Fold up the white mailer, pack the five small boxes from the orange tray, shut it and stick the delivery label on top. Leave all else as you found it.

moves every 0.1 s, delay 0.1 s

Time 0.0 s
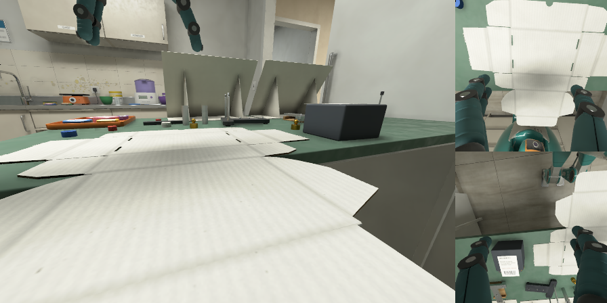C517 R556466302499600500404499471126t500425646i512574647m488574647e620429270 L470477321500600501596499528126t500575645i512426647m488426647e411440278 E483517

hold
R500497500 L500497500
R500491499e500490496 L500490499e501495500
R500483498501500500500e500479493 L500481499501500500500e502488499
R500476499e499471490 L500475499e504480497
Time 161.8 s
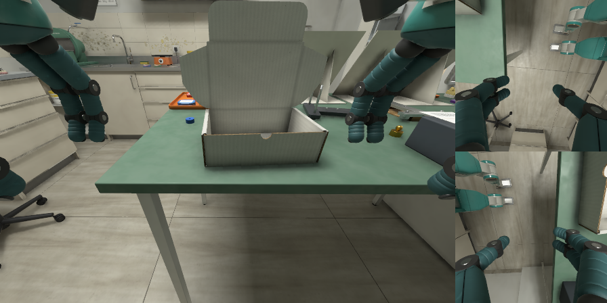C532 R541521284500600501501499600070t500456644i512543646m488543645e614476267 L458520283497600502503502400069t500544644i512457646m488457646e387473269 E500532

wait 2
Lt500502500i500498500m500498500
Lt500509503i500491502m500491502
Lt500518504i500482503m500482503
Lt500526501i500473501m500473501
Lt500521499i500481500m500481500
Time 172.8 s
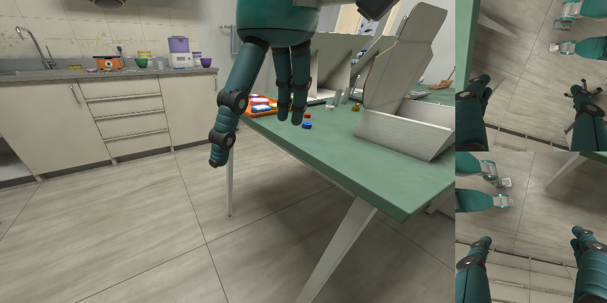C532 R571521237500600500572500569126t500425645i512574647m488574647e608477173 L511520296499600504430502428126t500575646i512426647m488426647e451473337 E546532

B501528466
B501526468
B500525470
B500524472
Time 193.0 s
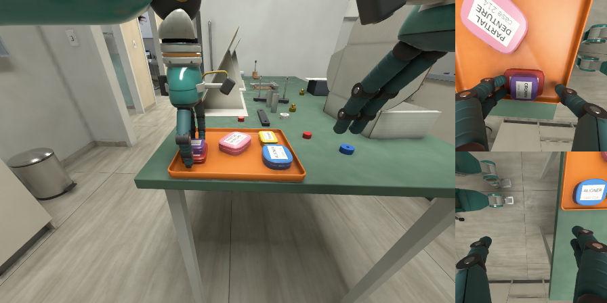C532 R541521285500600500501500600126t500425645i512574647m488574647e614477267 L483542322500600500500500400078t500548646i512453646m488452646e418486283 E500532

hold
hold
Li500501501
L500506499t500501500i500500502m500499501
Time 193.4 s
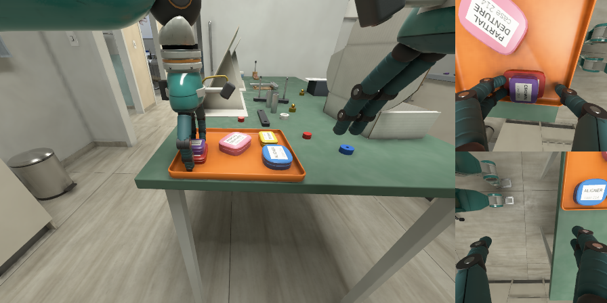C532 R541521285500600500501500600126t500425645i512574647m488574647e614477267 L483543323500600503500503400078t500548646i512453646m488453646e418487283 E500532

L500503499
L500499500
L500498502i500500501
L500499504
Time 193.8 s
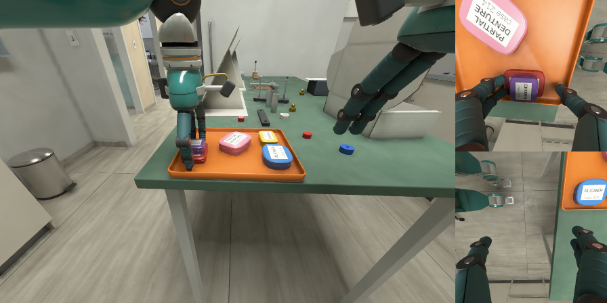C532 R541521285500600500501500600126t500425645i512574647m488574647e614477267 L483542323500600502499502400079t500549646i512452647m488452647e418486283 E500532

L500501504
L500503503
L500506502
L500508501
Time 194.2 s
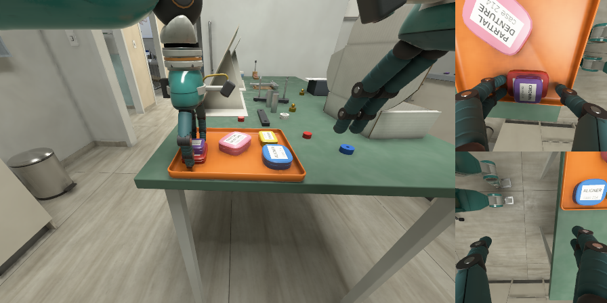C532 R541521285500600501501499600126t500425645i512574647m488574647e614477267 L483543324500600501499501400080t500549646i512452647m488452647e419486284 E500532

Li500500499
L500502500
hold
hold
Lt500496500i500505500m500504500
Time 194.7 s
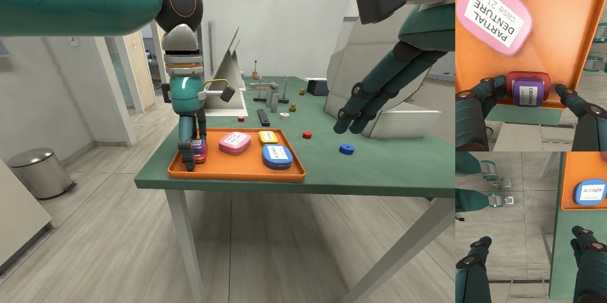C532 R541521285500600500501500600126t500425645i512574647m488574647e614477267 L483545324500600501499501400080t500549646i512452646m488452647e419487283 E500532

hold
Li500505500m500504500
Lt500497500i500505500m500504500
Li500505500m500505500
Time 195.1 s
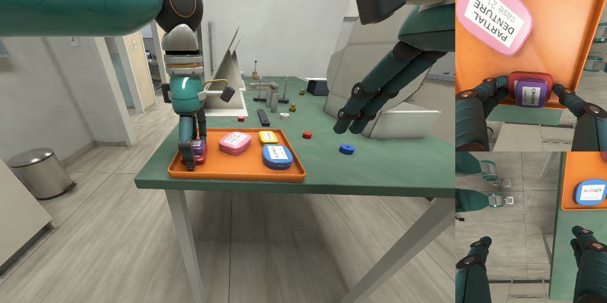C532 R541521285500600500501500600126t500425645i512574647m488574647e614477267 L483545324500600501499501400072t500545646i512456646m488455647e419487283 E500532

Li500505500
Lt500496500i500505500m500505500
Lt500500499i500499500m500505500
Li500501500m500500499
Lt500496500i500504500m500503500
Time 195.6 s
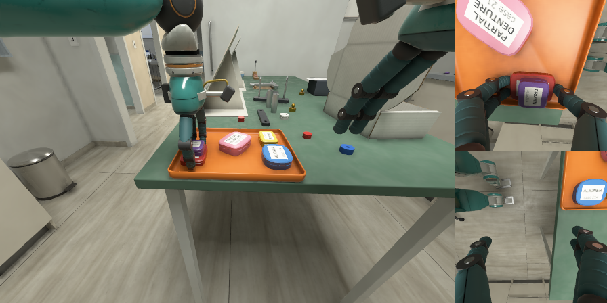C532 R541521285500600500501500600126t500425645i512574647m488574647e614477267 L483545324500600501499501400068t500545645i512460647m488460647e419487283 E500532

Lt500490499i500507499m500505499
Lt500487499i500509499m500508499
Lm500508499
Lt500488499i500510499m500510499
hold
